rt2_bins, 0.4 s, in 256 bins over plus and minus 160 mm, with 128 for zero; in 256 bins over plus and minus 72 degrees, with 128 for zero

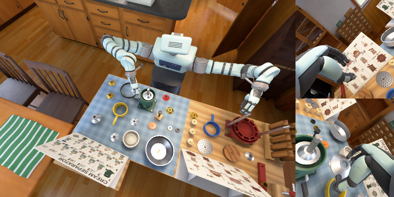R 555 -151 224, 0 0 -100, 84 54 0, 33, tips 13 9 92, 13 71 93, 5 38 52. L 537 443 360, 33 -3 -94, -94 7 -34, 28, tips 13 -19 105, 20 -60 105, 6 -60 106. Base. Camera 962 53 970, -45 -13 -88, -33 94 3

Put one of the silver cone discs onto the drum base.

0 103 180 148 128 127 125 199 128 128 128 128 128 128 128 128 128 128 128 128 128 128 128 167 128 128 128 128 128 128 128 128 128 128 128 128
